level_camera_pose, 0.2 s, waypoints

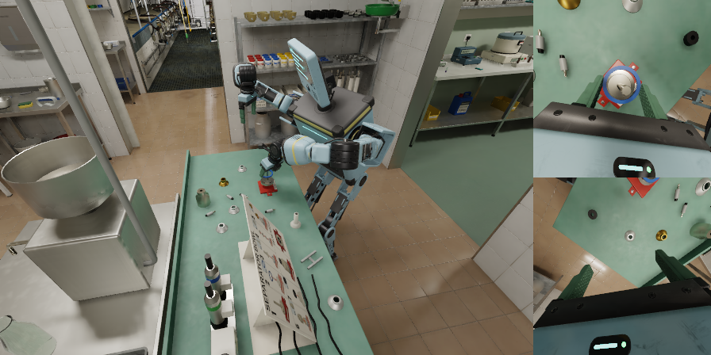R -106 557 1202, -4 100 -3, -39 -4 -92, 110. L -16 773 1018, -29 89 35, 76 -1 65, 64. Base. Camera 875, -2 62 78, 100 2 0
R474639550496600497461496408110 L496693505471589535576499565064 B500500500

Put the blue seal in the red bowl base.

L496694504471589535576499565054
